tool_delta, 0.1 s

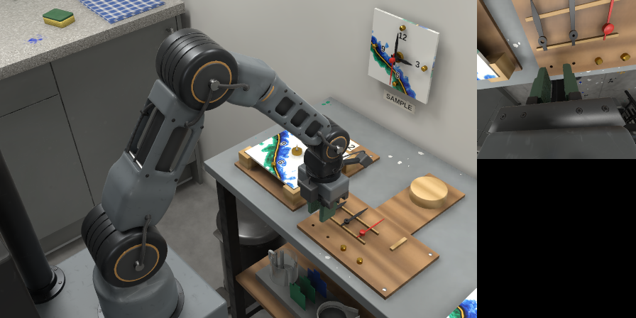R 123 836 848, 0 100 1, 61 0 -79, 24. Camera 1747, -4 63 78, 100 6 0

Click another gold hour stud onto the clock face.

R492555514499500500500
